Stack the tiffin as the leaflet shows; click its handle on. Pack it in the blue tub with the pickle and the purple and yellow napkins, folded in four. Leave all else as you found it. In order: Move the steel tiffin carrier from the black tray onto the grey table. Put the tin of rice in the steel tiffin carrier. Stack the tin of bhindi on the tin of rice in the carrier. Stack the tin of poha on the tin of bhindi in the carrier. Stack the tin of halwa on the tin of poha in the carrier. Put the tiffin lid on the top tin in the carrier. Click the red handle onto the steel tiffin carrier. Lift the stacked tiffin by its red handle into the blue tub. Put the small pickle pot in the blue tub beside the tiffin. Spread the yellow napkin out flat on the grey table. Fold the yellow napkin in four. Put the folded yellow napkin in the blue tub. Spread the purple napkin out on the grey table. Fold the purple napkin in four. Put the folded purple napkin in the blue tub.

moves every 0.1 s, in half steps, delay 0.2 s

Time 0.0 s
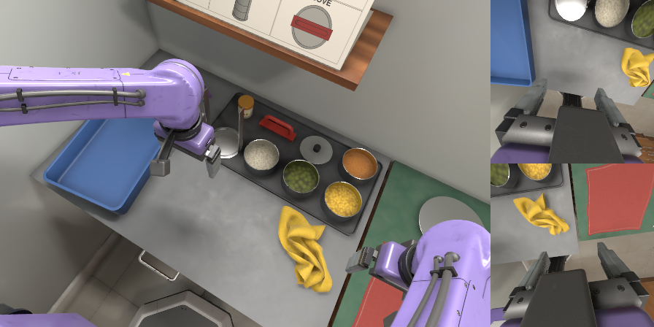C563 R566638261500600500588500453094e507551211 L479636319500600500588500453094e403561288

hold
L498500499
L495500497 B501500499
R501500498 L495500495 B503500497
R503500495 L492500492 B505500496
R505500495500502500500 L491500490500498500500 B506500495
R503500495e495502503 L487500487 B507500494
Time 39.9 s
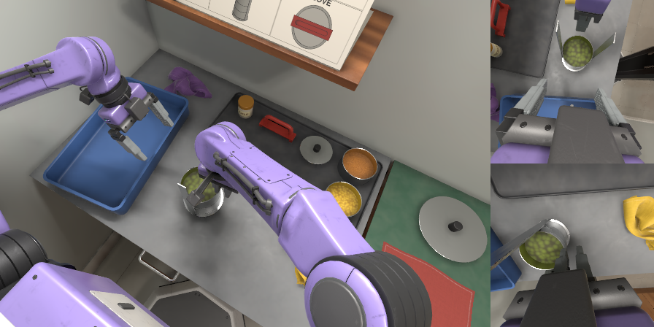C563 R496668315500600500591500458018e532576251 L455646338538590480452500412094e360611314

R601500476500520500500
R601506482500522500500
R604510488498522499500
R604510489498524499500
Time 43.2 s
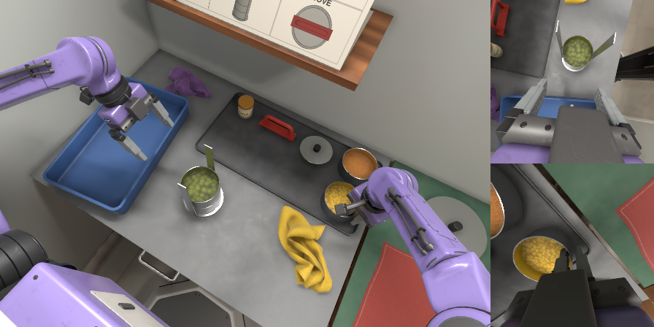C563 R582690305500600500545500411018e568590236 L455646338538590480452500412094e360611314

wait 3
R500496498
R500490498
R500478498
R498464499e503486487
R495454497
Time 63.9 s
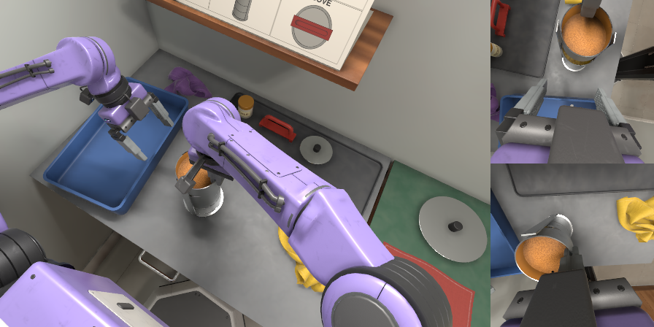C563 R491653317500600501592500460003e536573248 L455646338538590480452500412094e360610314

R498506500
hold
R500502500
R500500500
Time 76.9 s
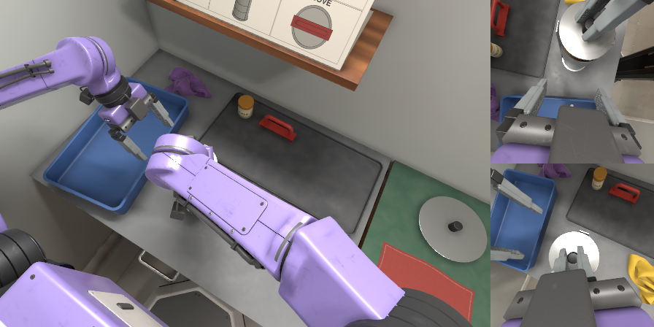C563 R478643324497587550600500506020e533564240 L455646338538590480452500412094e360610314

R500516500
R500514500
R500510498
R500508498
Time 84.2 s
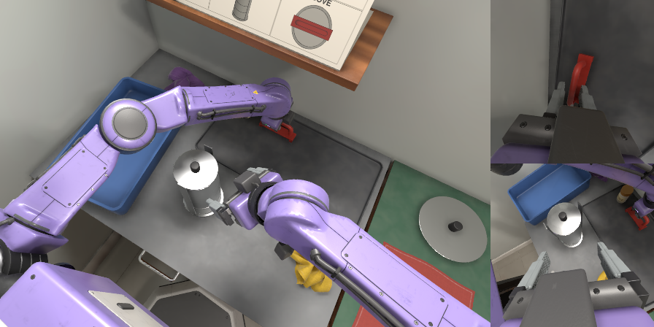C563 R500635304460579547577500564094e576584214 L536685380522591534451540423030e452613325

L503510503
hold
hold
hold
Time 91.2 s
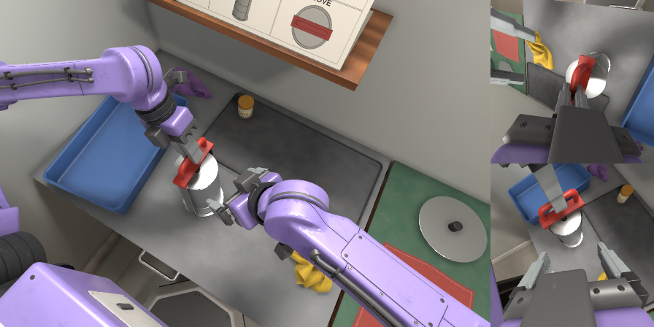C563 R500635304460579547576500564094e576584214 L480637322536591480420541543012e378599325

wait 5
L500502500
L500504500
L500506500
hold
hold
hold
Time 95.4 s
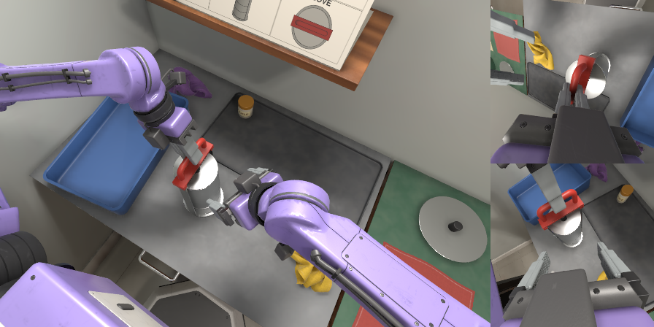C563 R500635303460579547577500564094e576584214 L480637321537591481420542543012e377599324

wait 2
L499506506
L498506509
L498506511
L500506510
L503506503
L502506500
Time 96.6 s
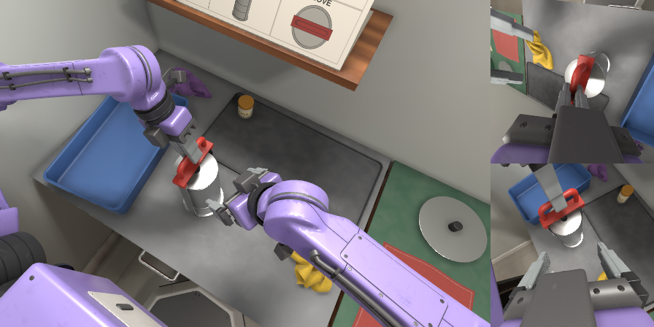C563 R500635303460579547576500564094e576584214 L480637322536591481420541544012e377599325

L504506501
L507506502
L509506502500502500500
hold
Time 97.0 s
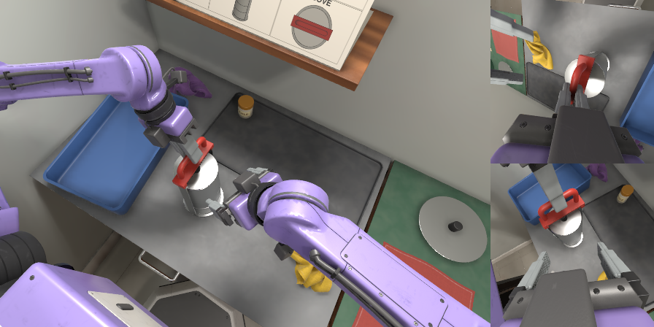C563 R500635303460579547576500564094e576584214 L480637322536591481420541544012e377599325

L508508500
L508506500
L508506500
L508506498
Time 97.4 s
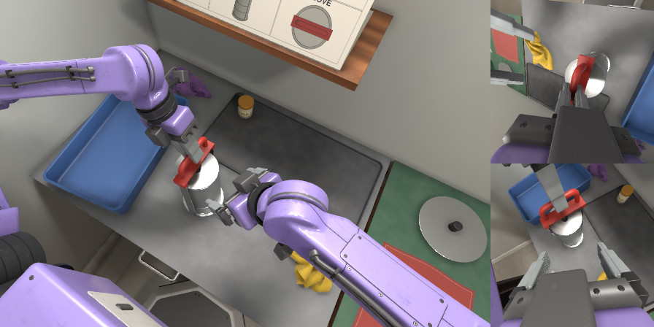C563 R499635303460579547576500564094e576584214 L480637322535591480420541545012e378598325

L508506498
L507506496
L501504498
L498504499
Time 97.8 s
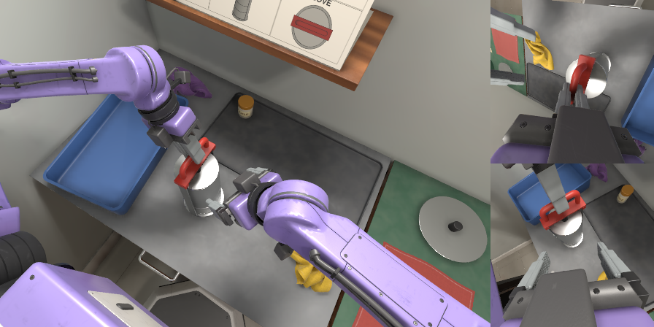C563 R500635304460579547576500564094e576584214 L481637322535591480420541544012e379598325

L498506500
hold
L498508500
hold
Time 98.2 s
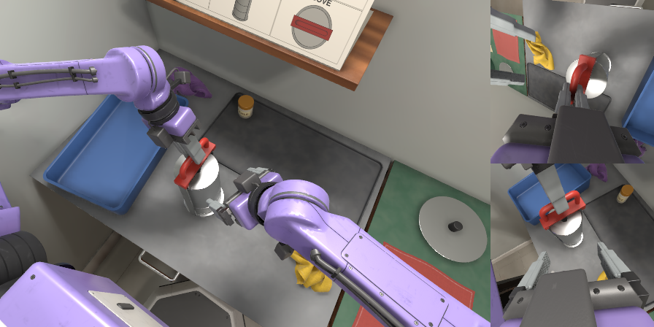C563 R500635304460579547577500564094e576584214 L481637322536591480420541544012e379599325

L500510500500500500500
L500510500
L500510500499500502500
L500512500499500502500
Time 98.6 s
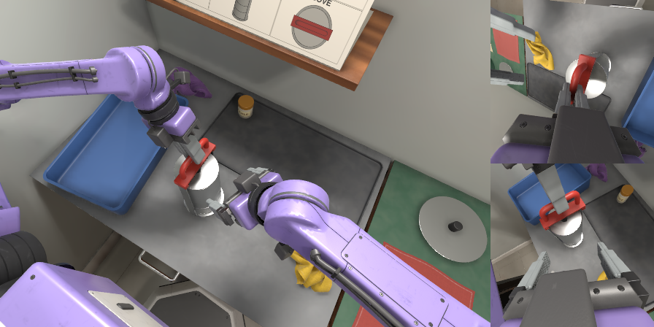C563 R500635304460579547577500564094e576584214 L481637322536591479420542544012e378599325

L500512498
L500514498498500500500
L500516498
L500518498496500501500
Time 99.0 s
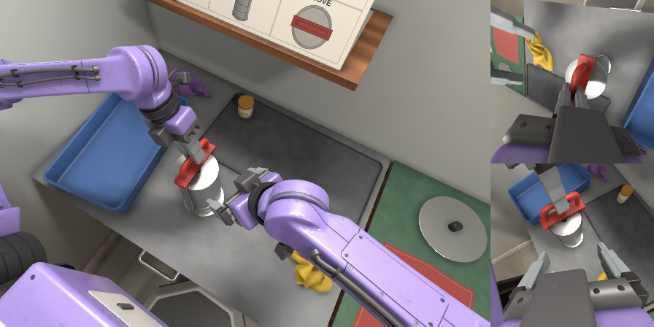C563 R500635304460579547576500564094e576584214 L481638322535591478420542543012e379599325

hold
L500520498
hold
hold
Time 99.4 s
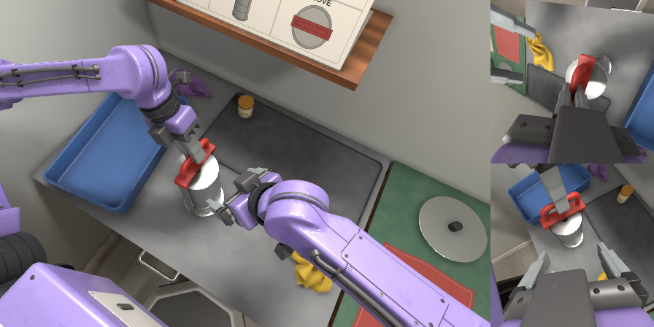C563 R500635303460579547576500564094e576584214 L481638323536590477420543542012e379599325

L500520498
L500516498
L500510498
L500508498
hold
L500506498
hold
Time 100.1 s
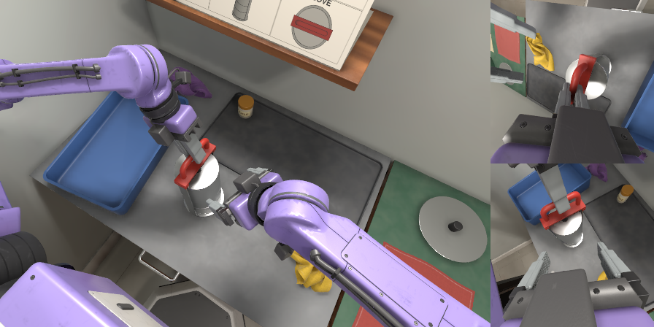C563 R500635303460579547576500564094e576584214 L481638323536590476420543542012e379599326

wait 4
L500506498
hold
L498506499499500502500
hold
L498506500
L499506502
L500506502
L502506500
hold
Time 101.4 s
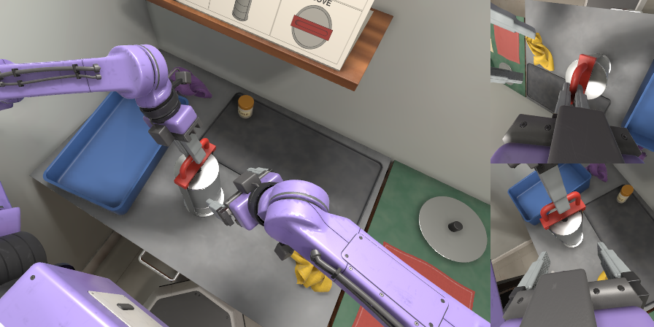C563 R500635303460579547576500564094e576584214 L481638323536590476420542542012e379599326

hold
L502506500
L501506498
L501506496
hold
L499506496
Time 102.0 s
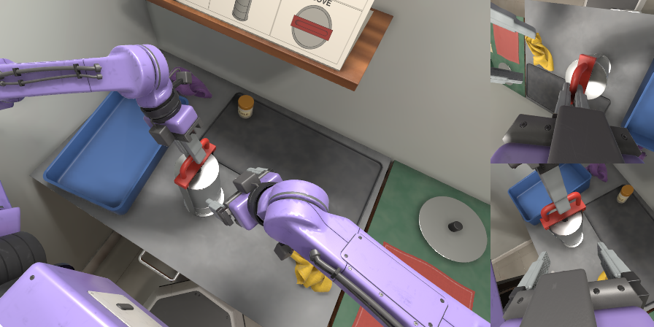C563 R500635303460579547576500564094e576584214 L481638323535591477420542542012e379599326

L497506497
L497506495
L497506497
L496506499
L498506500
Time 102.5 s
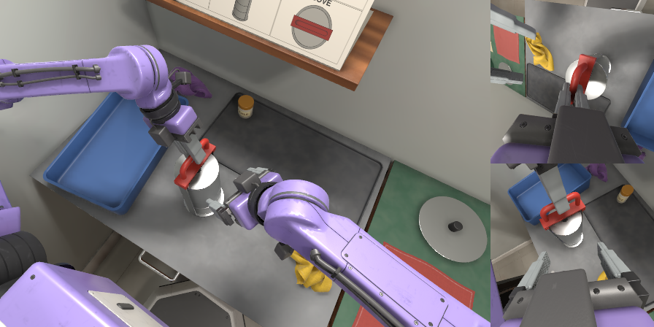C563 R500635304460579547576500564094e576584214 L481638322535591477420542542012e379599325

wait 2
L500508500
L500508500499498502500
hold
L498506500
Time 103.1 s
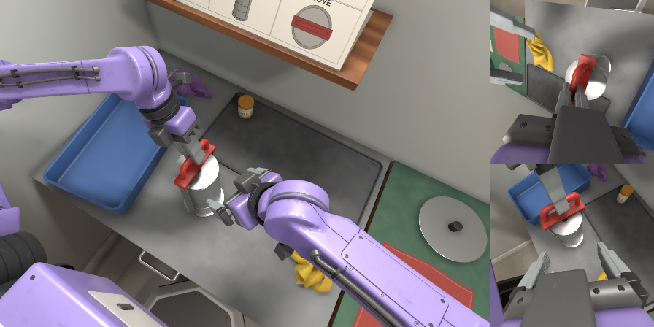C563 R500635303460579547577500564094e576584214 L481638322536591477420542542012e379599325

L499506502500500502500
L499508502502500500500
L500510502504500499500
L500510502503500497500
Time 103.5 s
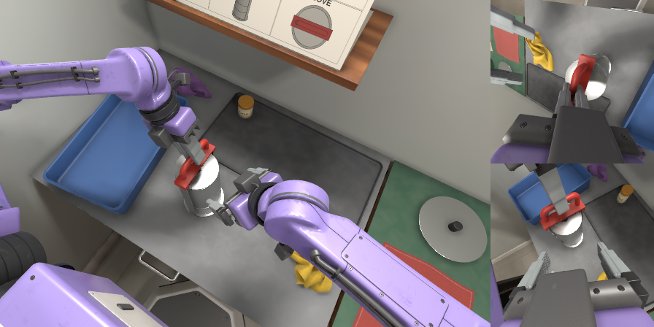C563 R500635303460579547576500564094e576584214 L481638322536591478420542542012e379599325

L501512504
L501512504501500498500
L500514502502500500500
L500516502504500499500
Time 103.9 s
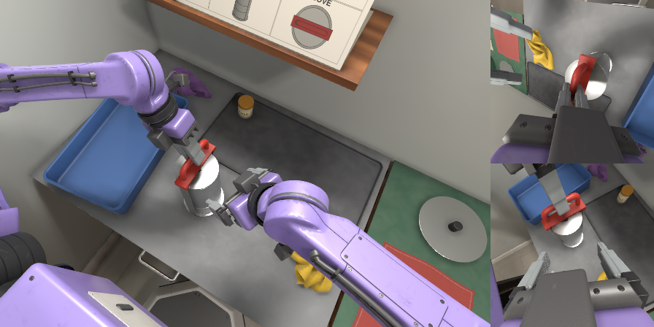C563 R500635303460579547576500564094e576584214 L481639322538590480421543543012e378599325

L501518504504500499500
L503520503
L503520505502500500500
L503522505
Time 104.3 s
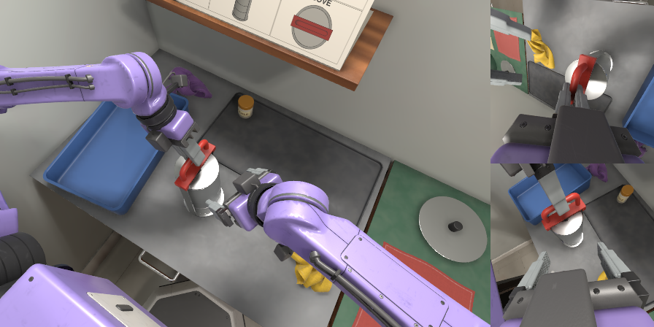C563 R500635303460579547576500564094e576584214 L481639322539590482421543544012e377600325

L501522504
L501520504500502502500
hold
L501502504500500500500
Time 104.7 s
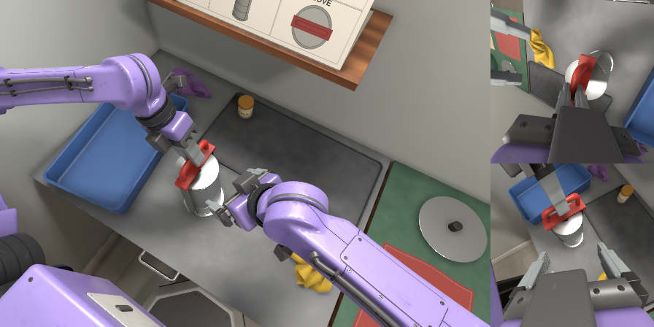C563 R499635303460579547576500564094e576584214 L481639322540590482422543544012e376600325

hold
hold
hold
hold
L501500504
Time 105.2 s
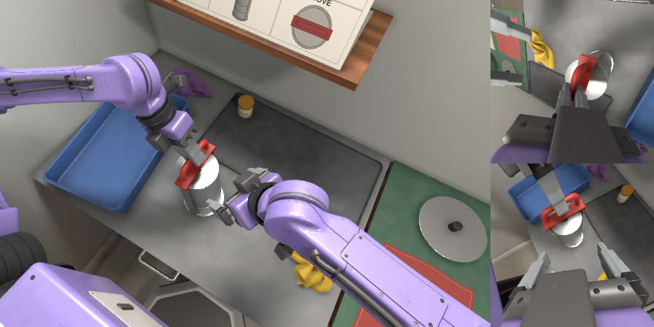C563 R500635304460579547576500564094e576584214 L481639322540590482422544544012e376600324

L501496504
L501492504
L500488502
L500486502
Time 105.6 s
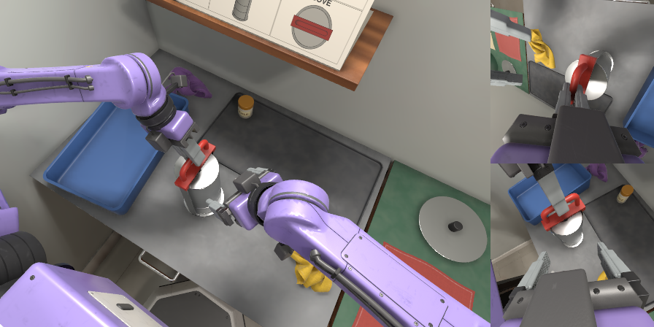C563 R500635303460579547577500564094e576584214 L481639322540590482422544544012e376600324

L500482498
L500482498
L500482498
hold
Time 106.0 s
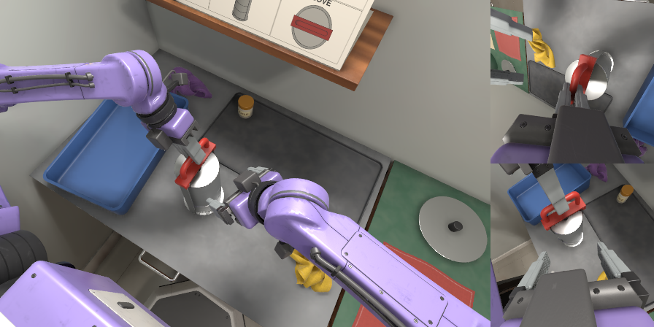C563 R500635304460579547576500564094e576584214 L481638323539590482421543544012e377600324

hold
hold
hold
hold
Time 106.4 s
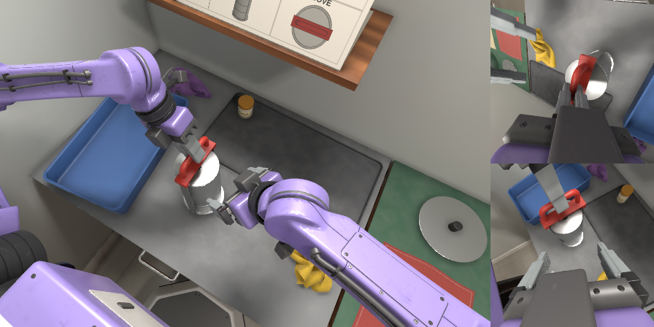C563 R500635304460579547576500564094e576584214 L481637323540590482421543544012e377599324

L500490498
L498484499
L498476500500498500500
L497464503500494500500
L498460509500488498500
L499458515500484498500
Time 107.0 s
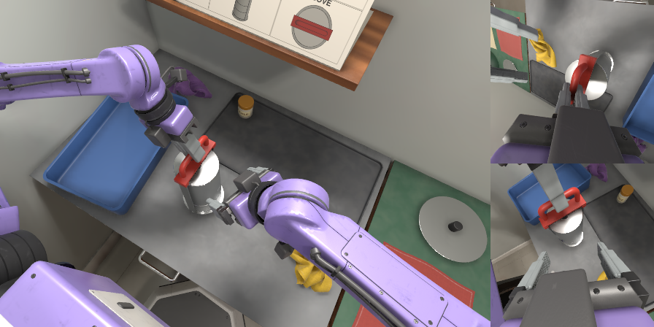C563 R500635304460579547576500564094e576584214 L481635323540590482421543544012e377599324

L499460521500478498500
L498460527500474500500
L500462533500468500500
L501466537502464500500
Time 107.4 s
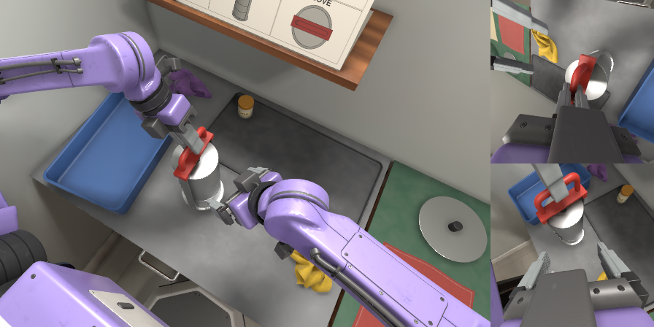C563 R500635304460579547576500564094e576584214 L481630324541590484419544539012e377597323

L499470539502462500500
L500472541502462500500
L500470541500462498500
L500470541500462498500
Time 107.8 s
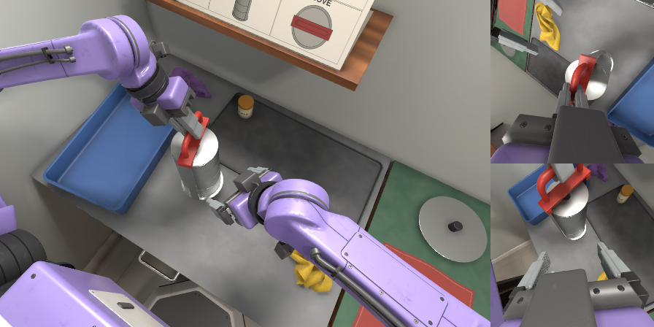C563 R500635304460579547576500564094e576584214 L481625331543590494412543521012e377594322

L497470540500462498500
L497472538500462500500
L493474539500462500500e504492499
L490478537502462500500
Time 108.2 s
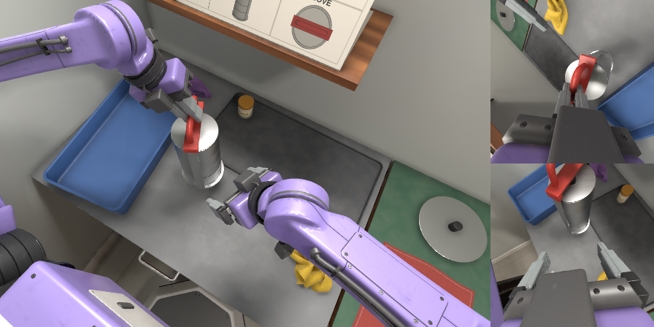C563 R500635304460579547576500564094e576584214 L481621338544590503410544501012e377592322

L486480536502462500500
L482484535500462500500
L477486534500462500500
L475488533500462500500
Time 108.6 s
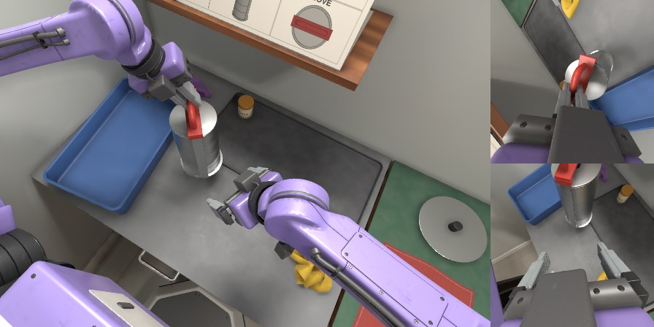C563 R500635304460579547577500564094e576584214 L480618345542590513412544481012e377591321

L475490533502462500500
L473490531500462500500
L473490531500464500500
L473490531500464500500
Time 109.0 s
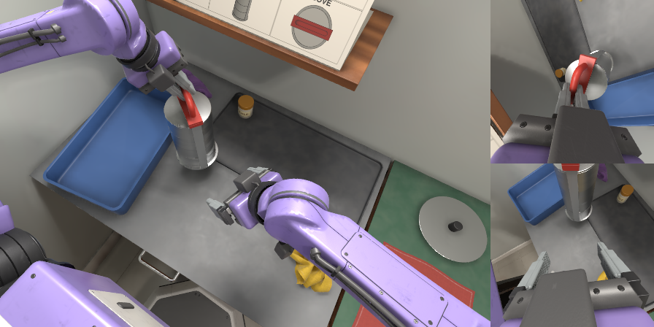C563 R500635304460579547576500564094e576584214 L476617351538590521418543462012e376590320

L473490531502462500500
L473492531502462500500
L471490532502462500500
L470492530500462500500
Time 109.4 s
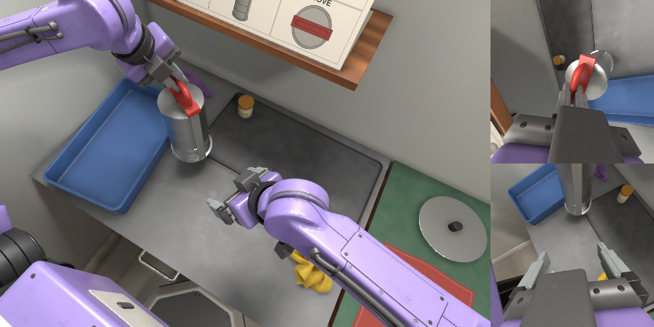C563 R500635304460579547576500564094e576584214 L472616356534590527426543448012e375589319

L473490531500462500500
L472492529500462500500
L471490532500462500500
L466490531500462500500e502498500
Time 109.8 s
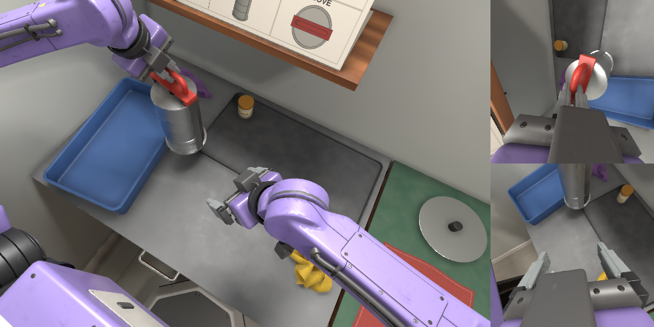C563 R500635304460579547576500564094e576584214 L467616362526590535442543431012e375587318

L461492534500462500500
L457492535502462500500
L452492538502462500500
L447492537502462501500
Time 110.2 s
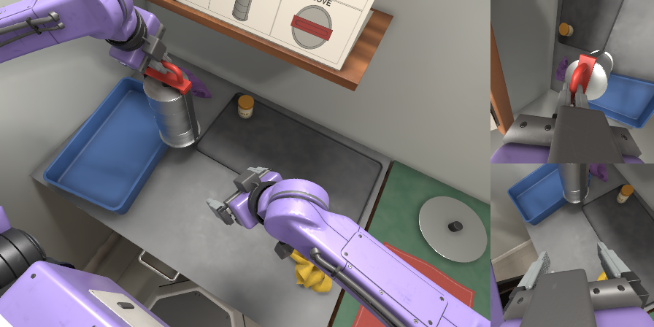C563 R500635304460579547576500564094e576584214 L462616368517590539458543420012e376586318

L443492538500462500500
L439492539500464500500
L438492542500462500500
L436492542500462500500
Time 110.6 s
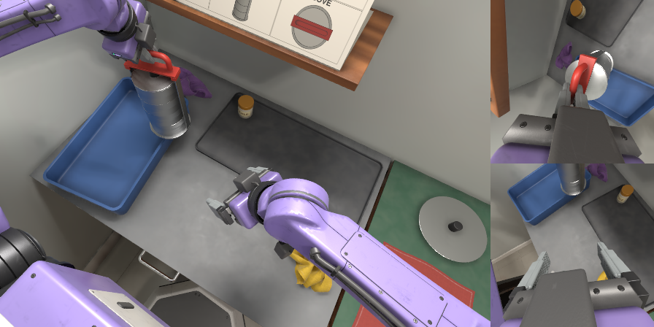C563 R500635304460579547576500564094e576584214 L453616375508590543477543413012e375586317

L438492542502462500500
L437494540502462501500
L437492540502462501500e499504502
L436494540500462502500e501504504
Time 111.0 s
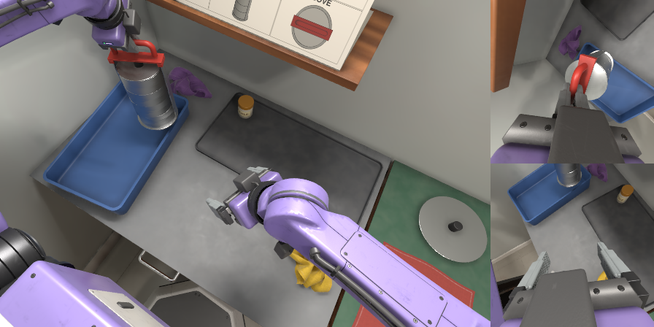C563 R500635304460579547576500564094e576584214 L443616382499590543496543410012e374586316

L437496540500462500500e503502503
L437500540500464500500
L441502537500464500500
L446504531500468500500
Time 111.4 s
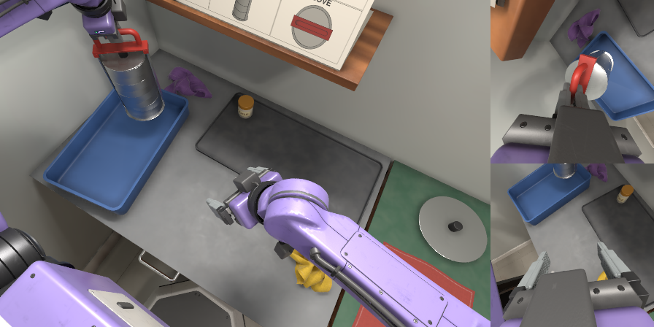C563 R500635304460579547577500564094e576584214 L432616389489590542516543411012e373587317

L455506525500472500500
L463506519502478500500
L474504512502484501500
L483500506502490501500
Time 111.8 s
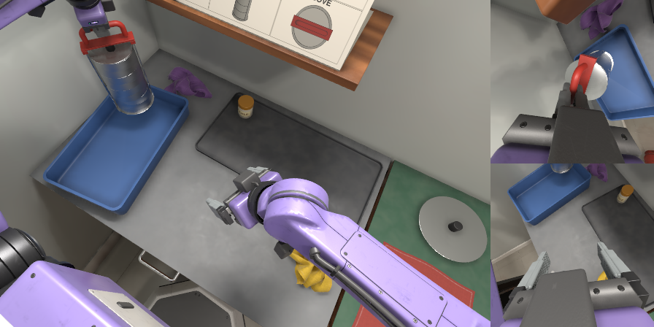C563 R500635304460579547576500564094e576584214 L423618396482590539532543416012e374587317

L492498500500494500500
hold
hold
hold
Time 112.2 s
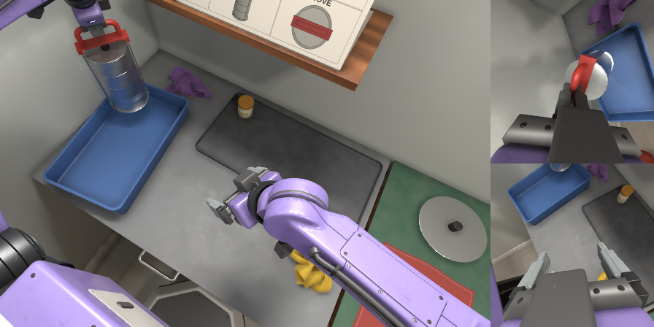C563 R500635304460579547576500564094e576584214 L419619398478590538539543419012e374587317

hold
hold
L503490495
L502488493
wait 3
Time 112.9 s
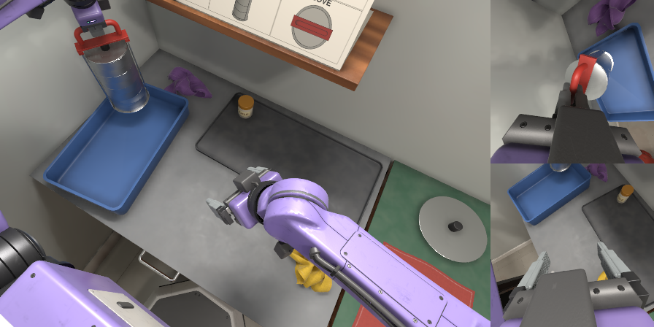C563 R500635304460579547576500564094e576584214 L419620398479590537539543419012e374587317

L501496496
L501500496
L501508496
L501516496
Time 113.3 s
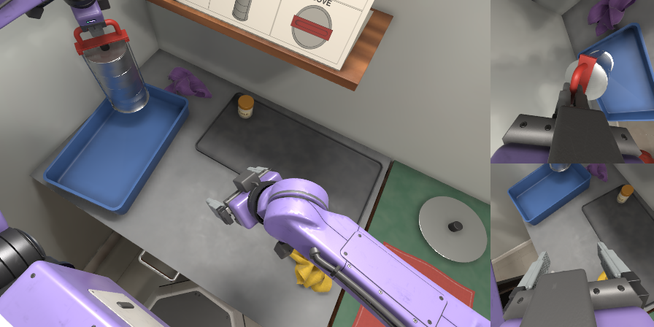C563 R500635304460579547576500564094e576584214 L419619397479590537539543419012e374587317

L501524498
L500528498
L500532498
L500532498
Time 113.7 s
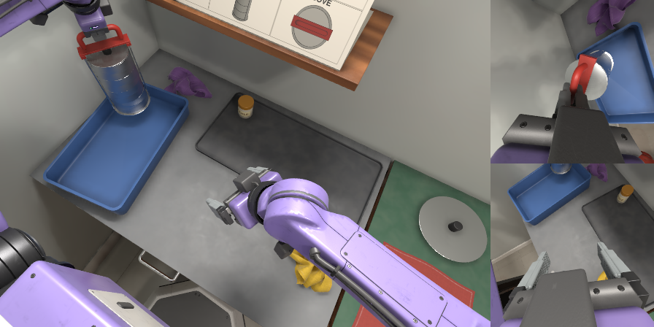C563 R500635304460579547576500564094e576584214 L419623398479590538539543419012e373588317

L501532496e493520506
L501530496
L501528496
L500524498
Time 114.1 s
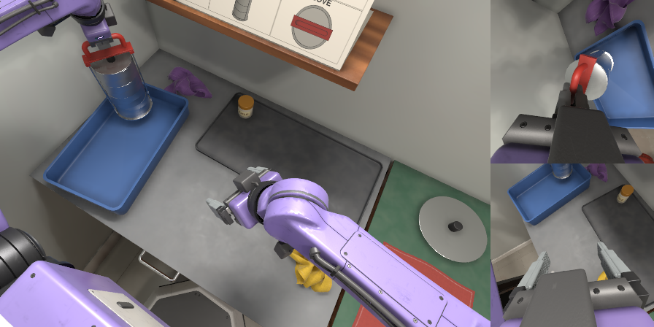C563 R500635304460579547576500564094e576584214 L419629398479590538539543419012e372591318

L500516498
L501510496
L501500496
hold
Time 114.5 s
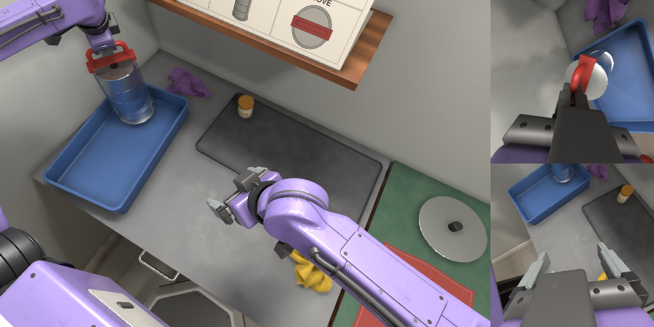C563 R500635304460579547576500564094e576584214 L419635398479590537539543419012e371594318

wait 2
L501494496
L501496496
L501500496
L501500496
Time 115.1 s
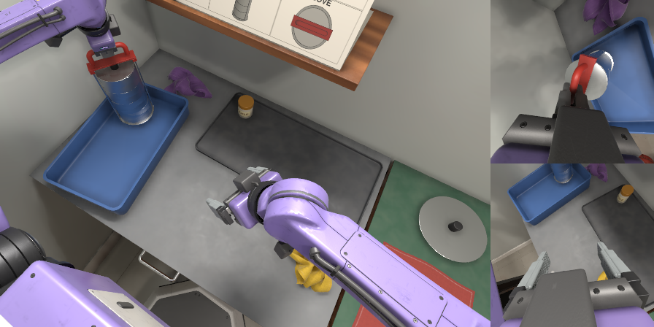C563 R500635304460579547576500564094e576584214 L419636398478590537539543419012e371594318

L501500498
L501500498
L501500498
L501500496500500502500
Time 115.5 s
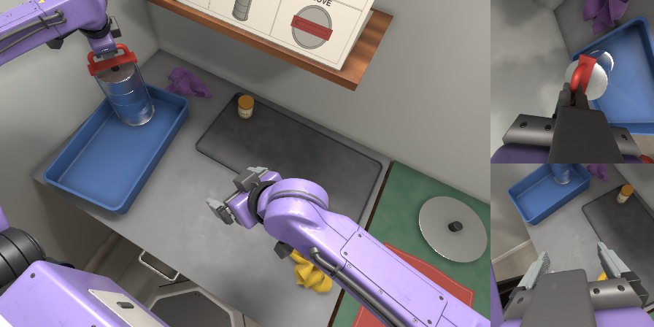C563 R500635304460579547576500564094e576584214 L419637398479590537539543419012e371594319

L501500496
L501500496
L501502496
L499504496
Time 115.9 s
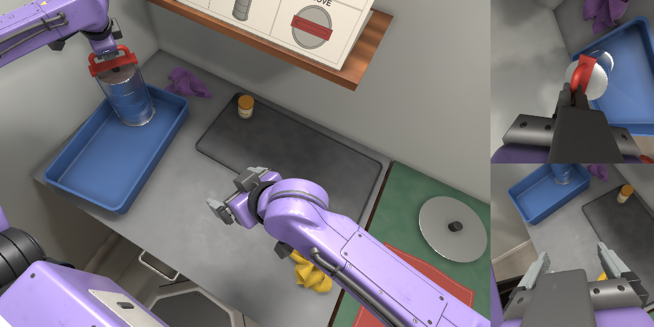C563 R500635304460579547576500564094e576584214 L419638398478590538539543419012e371594319

L500506498
L500494498
hold
hold
